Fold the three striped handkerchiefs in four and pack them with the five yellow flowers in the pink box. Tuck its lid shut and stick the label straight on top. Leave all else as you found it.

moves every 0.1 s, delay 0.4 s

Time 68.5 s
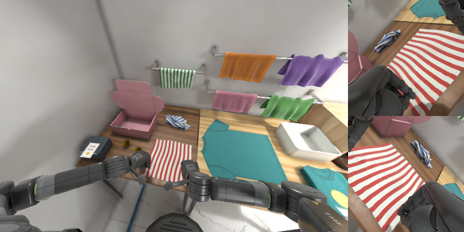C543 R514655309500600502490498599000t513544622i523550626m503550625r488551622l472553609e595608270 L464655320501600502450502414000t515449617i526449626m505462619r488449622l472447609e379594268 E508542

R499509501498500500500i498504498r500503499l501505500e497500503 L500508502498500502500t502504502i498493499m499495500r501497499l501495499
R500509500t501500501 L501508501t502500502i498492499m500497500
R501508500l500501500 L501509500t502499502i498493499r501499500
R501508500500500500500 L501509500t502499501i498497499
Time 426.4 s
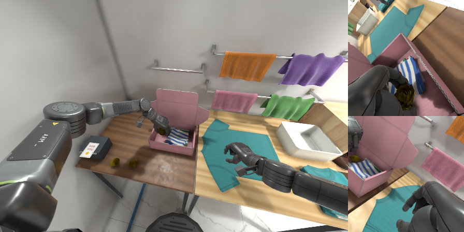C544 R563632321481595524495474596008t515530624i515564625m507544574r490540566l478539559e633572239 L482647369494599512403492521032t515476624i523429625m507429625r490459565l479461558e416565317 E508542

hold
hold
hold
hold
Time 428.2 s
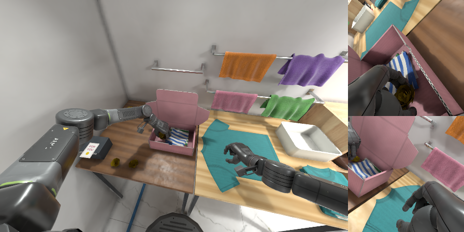C543 R563632321481595524495474596008t515530624i515564625m507544574r490540566l478539559e633572239 L481657369494599512403492521032t515476624i523429625m507429625r490459565l479461558e420572316 E508542

L500505500
L499504500
L499502499
Lt500498500i500502500m500502500
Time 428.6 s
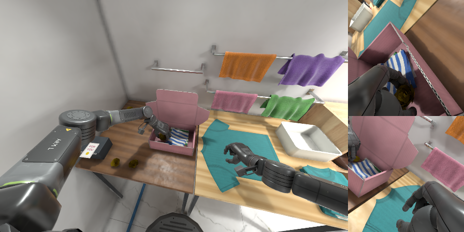C544 R563632321481595524495474596008t515530624i515564625m507544574r490540566l478539559e633572239 L481659369493599512403491521032t515476624i523429625m507429625r490459565l479461558e421573316 E508542

hold
hold
hold
Lt500500501
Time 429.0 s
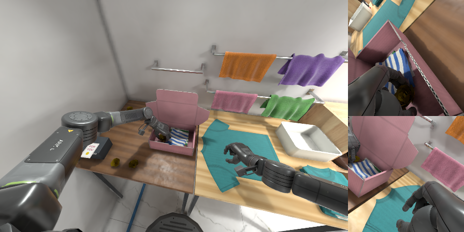C544 R563632321481595524495474596008t515530624i515564625m507544574r490540566l478539559e633572239 L481661369493599512403491521032t515476624i523429625m507429625r490459565l479461558e422575316 E508542

Lt500504500i500496500m500496500r500500501
Lt500510500i500491500m500491500l500500501
Lt500512500i500489500m500489500
Lm500492500
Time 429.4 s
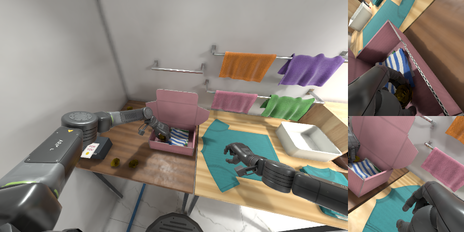C543 R563632321481595524495474596008t515530624i515564625m507544574r490540566l478539559e633572239 L481661369493599512403491521029t515475624i523431625m506431625r490459565l479461558e422575316 E508542

hold
hold
hold
hold
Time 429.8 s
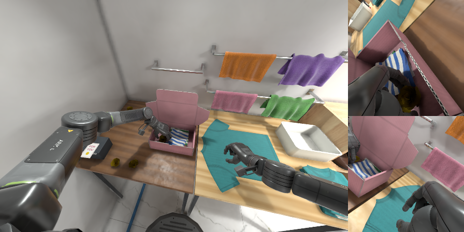C543 R563632321481595524495474596008t515530624i515564625m507544574r490540566l478539559e633572239 L481661369493599512403491521049t515485624i523421626m507421625r490459565l479461559e422575316 E508542

hold
L500495499
L500490499
L500483499499500499500
L500479498e494485502
L499476498
L499475497
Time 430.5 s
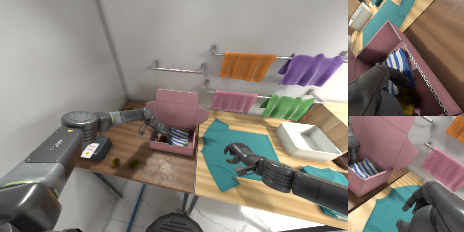C544 R563632321481595524495474596008t515530624i515564625m507544574r490540566l478539559e633572239 L482660369493599512403491521053t515488624i523419625m507419625r490459566l479461559e422575316 E508542

L498474497
L498474496
L498475496500499500500
L497477496
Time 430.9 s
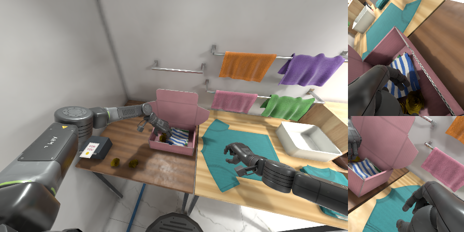C544 R563632321481595524495474596008t515530624i515564625m507544574r490540566l478539559e633572238 L482653369494599512403492521053t515488624i523419625m507419625r490459566l479461559e419569317 E508542

L497482496
L498486497
L499492497
hold
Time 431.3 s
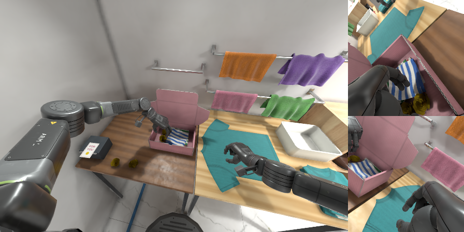C544 R563632321481595524495474596008t515530624i515564625m507544574r490540566l478539559e633572239 L481643368494599512403492521053t515488624i523419625m507419625r490459566l479461559e415563316 E508542

hold
hold
L493498494t500504500i500495500m500495500e493496497
L485497488499500499500e484494493
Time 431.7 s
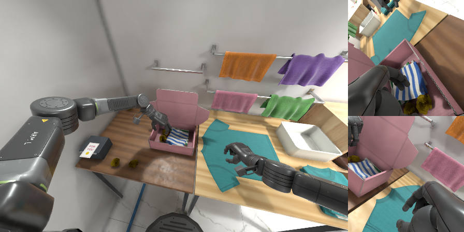C544 R563632321481595524495474596008t515530624i515564625m507544574r490540566l478539559e633572239 L481638367494599512403491521053t515488624i523419625m507419625r490459566l479461559e413560316 E508542

L474495481498500498500e473494487
L469496476497501497500i500499500m500499500e467498482
L465495472497500497500e464497478
L465497470497500497500e465498476
L467497471497500497500e468498476
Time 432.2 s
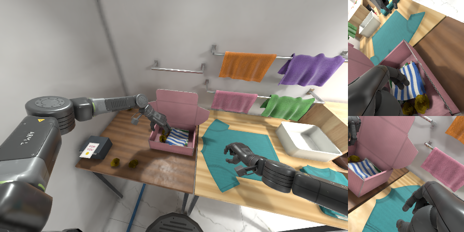C544 R563632321481595524495474596008t515530624i515564625m507544574r490540566l478539559e633572238 L478637365494599511402492521060t515490624i524415626m507415625r490459566l479461559e409559314 E508542

L469499470496500497500
L471500470
L473503471498500499500
L475512471
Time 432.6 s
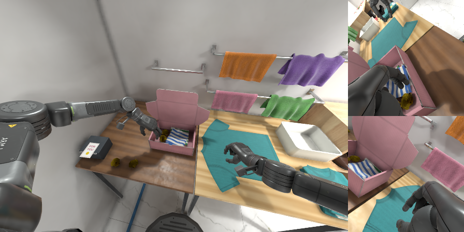C543 R563632321481595525495474596008t515530624i515564625m507544574r490540566l478539559e634572239 L466636355498600508402496521062t515491624i524414626m507414625r490459566l479461559e396558307 E508542

L477519471
L479526472e486506481
L481529475e490506485
L486527480
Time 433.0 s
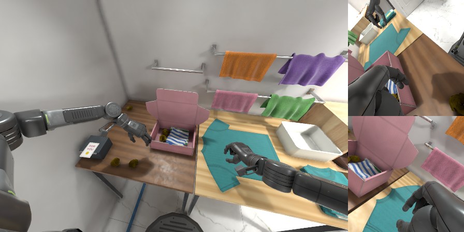C544 R563631321481595525495474596008t515530624i515564625m507544574r490540566l478539559e634571239 L454636344501600505402500521062t515491624i524414626m507414625r490459566l479461559e384557296 E508542

L490521485
L495511492
hold
hold
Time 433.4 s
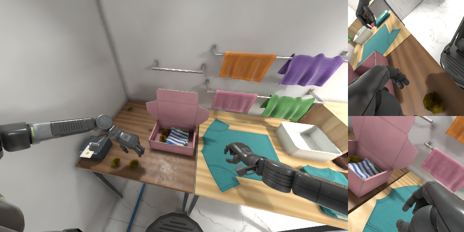C543 R563632321481595525495474596008t515530624i515564625m507544574r490540566l478539559e634572239 L445646333501600504402500521062t515491624i524414626m507414625r490459566l479461559e378560289 E508542

hold
hold
L501499500
L501499501
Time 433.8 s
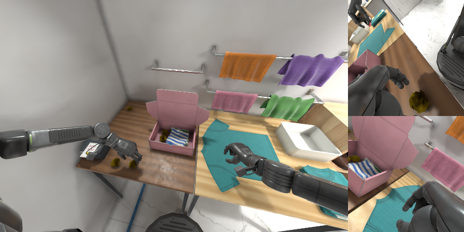C543 R563632321481595525495474596008t515530624i515564625m507544574r490540566l478539559e634572239 L443652329501600504402500521062t515491624i524414626m507414625r490459566l479461559e377562286 E508542

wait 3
L501503499
L501506499
L501510498
L500512499
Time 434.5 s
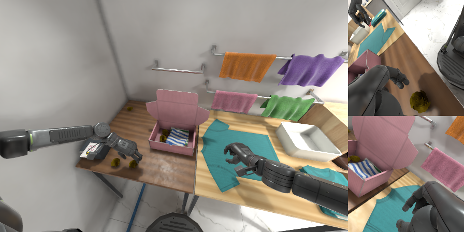C543 R563632321481595525495474596008t515530624i515564625m507544574r490540566l478539559e634572239 L443652329501600504402500521062t515491624i524414626m507414625r490459566l479461559e377562287 E508542

L500514499
L500515499
L501515499
L500515499
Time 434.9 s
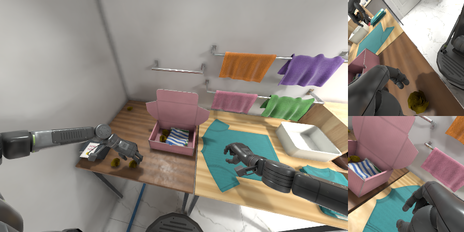C543 R563632321481595525495474596008t515530624i515564625m507544574r490540566l478539559e634572239 L443655329501600504402500521062t515491624i524414626m507414625r490459566l479461559e378563287 E508542

L500511500
L500508500
L500504500
hold
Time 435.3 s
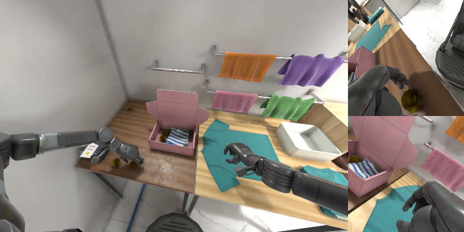C543 R563632321481595525495474596008t515530624i515564625m507544574r490540566l478539559e634572239 L443661329501600504402500521062t515491624i524414626m507414625r490459566l479461559e379566289 E508542

hold
Lt500497500i500502500m500503500
Lt500491500i500508500m500508500
Lt500488500i500512500m500512500
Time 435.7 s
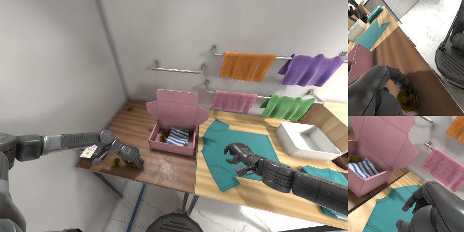C543 R563632321481595525495474596008t515530624i515564625m507544574r490540566l478539559e634572239 L443664329501600504402500521062t515491624i524414626m507414625r490459566l479461559e380568289 E508542

Lt500499500i500503500m500504500
Lt500496500i500502500m500502500r500500499l500500499
Lt499500500i500503500m500502500r500500501l501500500
Lt500496500i500505500m500504500
Lt500498500i500501500m500501500r500500501l500500501
Lt500493499i500503499m500503499r500500498l500500499
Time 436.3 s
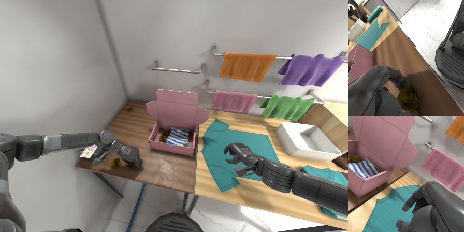C543 R563632321481595525495474596008t515530624i515564625m507544574r490540566l478539559e634572239 L443664329501600504402500521043t515482625i524424626m507424625r490459566l479461559e380568289 E508542

Lr500500497l500500497
hold
Lt500496500i500502500m500502500r500500497l501500497
Li500502500m500502500r500500497
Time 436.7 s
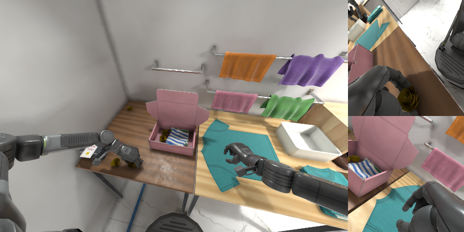C543 R563632321481595525495474596008t515530624i515564625m507544574r490540566l478539559e634572239 L443664329501600504402500521040t515482625i524426626m507426625r490459566l479461559e380568289 E508542

Ll500499498
Li500502500m500502500r499499498
Lt500499500
L500496500t501500500m500501500r500500501l500500501e501496503
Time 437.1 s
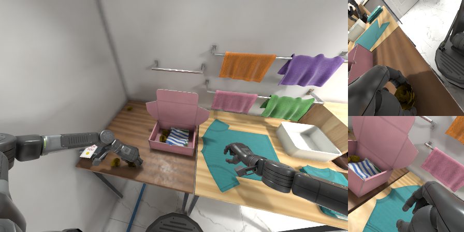C543 R563632321481595525495474596008t515530624i515564625m507544574r490540566l478539559e634572239 L443664329501600504402500521032t515476624i524428625m507428624r491460563l479461556e380568289 E508542

L500492500499500500500i500501500l500500502
L500485500t500501500r500500502
L500480499r500500502l500500502
L500475500
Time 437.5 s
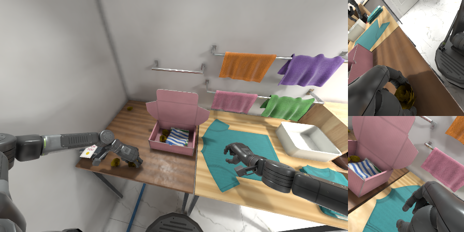C543 R563632321481595525495474596008t515530624i515564625m507544574r490540566l478539559e634572239 L443664329501600504402500521031t515475624i524429625m507430625r490459560l479460554e380568289 E508542

L501474501
L503473503r500500501
L506473504l501500501
L511473507
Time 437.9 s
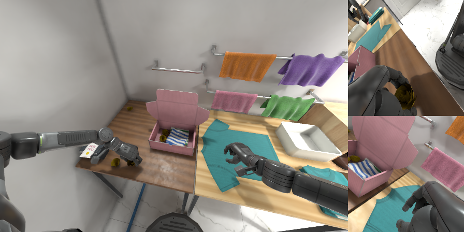C543 R563632321481595525495474596008t515530624i515564625m507544574r490540566l478539559e634572239 L443659329501600503402500521032t515477624i524429625m506430625r490459562l478460556e379565289 E508542

L515474509r500500501e505489509
L518476511
L519479511
L518485511
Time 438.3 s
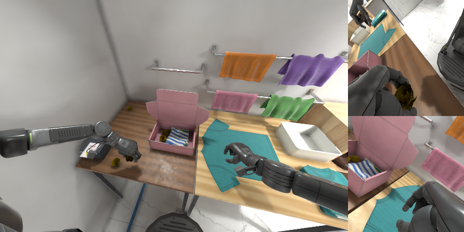C543 R563632321481595525495474596008t515530624i515564625m507544574r490540566l478539559e634572239 L444649330501600503402500521032t515477624i524430625m506430625r490459564l478460558e377561287 E508542

L518490511
L519494511501500500500
L521496510
L522496509501500501500i500499500
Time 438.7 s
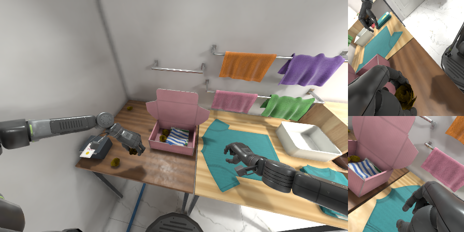C543 R563632321481595525495474596008t515530624i515564625m507544574r490540566l478539559e634572239 L451639333501600503402500521032t515477624i524430625m506430625r490459565l479460558e380557290 E508542

L522496510501500501500
L524496510502500501500i499500500
L525496510i500501500e518497517
L526496510e519496517
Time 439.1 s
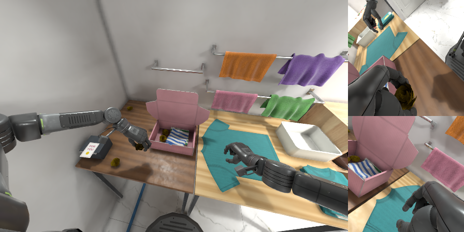C543 R563632321481595525495474596008t515530624i515564625m507544574r490540566l478539559e634572239 L458636338501600503402500521032t515477624i524430625m506430625r490459565l479460558e384557296 E508542

L526496511501500500500
L527497510
L527497511502500501500
L527498510
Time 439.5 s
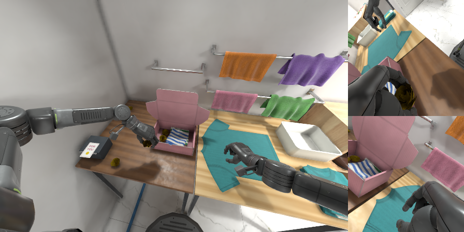C543 R563632321481595525495474596008t515530624i515564625m507544574r490540566l478539559e634572239 L468635342499600505402498521032t515477624i523429625m506430625r490459565l479460558e391557302 E508542

L527497511
L527498511501500500500e524498514
L527498511502500500500
L526498511
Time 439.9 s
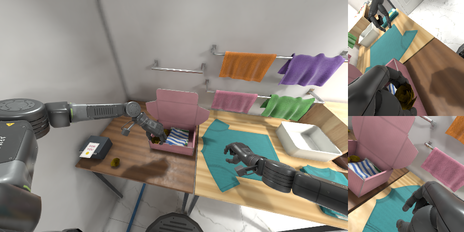C544 R563632321481595525495474596008t515530624i515564625m507544574r490540566l478539559e633572239 L478634346499600506402497521032t515477624i524429625m506430625r490459565l479460558e399556309 E508542

L525498510502500501500
L525499510
L525500511501500501500
L525502512501500501500
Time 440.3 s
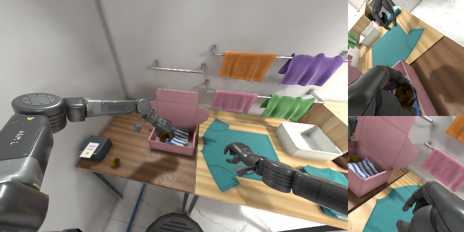C544 R563632321481595524495474596008t515530624i515564625m507544574r490540566l478539559e633572239 L489634351498600508402496521032t515477624i524429625m506430625r490459565l479460558e408556314 E508542

L527505513502500501500e532503509
L526508512502500501500
L522510510502500501500
L515514507
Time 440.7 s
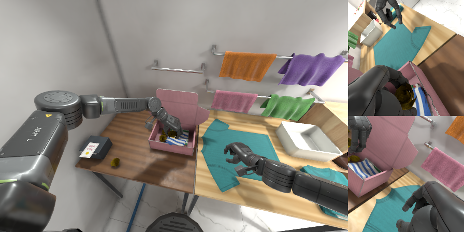C544 R563632321481595525495474596008t515530624i515564625m507544574r490540566l478539559e633572239 L499634355497600509402495521032t515477624i524429625m506430625r490459565l479460558e418557318 E508542

L508515505501500501500
L502519503
L501522502
L500523501
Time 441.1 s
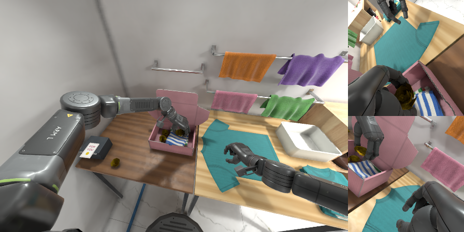C543 R563632321481595524495474596008t515530624i515564625m507544574r490540566l478539559e633572239 L509637360495599510403493521032t515477624i524429625m506430625r490459565l479460558e430560321 E508542

L500519500
L499512500
L499506499
hold
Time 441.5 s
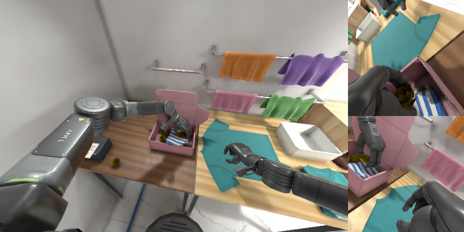C543 R563632321481595524495474596008t515530624i515564625m507544574r490540566l478539559e633572239 L512645362494599511403491521032t515477624i524429625m506430625r490459565l479460558e435565321 E508542

hold
hold
hold
hold
